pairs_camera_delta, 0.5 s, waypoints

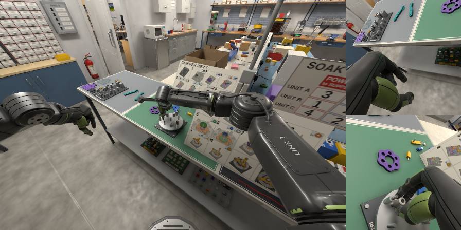R -58 -1 672, -1 75 67, -6 -67 74, 7, tips 15 34 124, 24 56 126, 6 56 125, -10 42 58, -22 41 53. L -343 60 488, 0 74 67, 13 66 -74, 12, tips 15 -28 125, 15 -66 126, 6 -44 74, -10 -40 66, -21 -39 59. Base. Head 0 41. Camera 1400, 0 -75 -66

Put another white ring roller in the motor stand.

R: position x=+0 y=+3 z=+3 rotation rx=-0.5 ry=+0.6 rz=-0.2 grip=-7 thumb thumb_x=+1 thumb_y=+5 thumb_z=-1 index index_x=+0 index_y=-3 index_z=-2 middle middle_x=+1 middle_y=-3 middle_z=-2 ring ring_x=+0 ring_y=+0 ring_z=-1 little little_x=+0 little_y=+0 little_z=+0 | L: position x=+0 y=+0 z=+0 rotation rx=+0.0 ry=-0.1 rz=+0.1 grip=-1 thumb thumb_x=+0 thumb_y=+0 thumb_z=+0 index index_x=+0 index_y=+0 index_z=+0 middle middle_x=+0 middle_y=+0 middle_z=-1 ring ring_x=+0 ring_y=+0 ring_z=+0 little little_x=+0 little_y=+0 little_z=+0 | base forward=+0 left=+0 turn_left=+0.0 | head pan=+0.1 tilt=-0.1
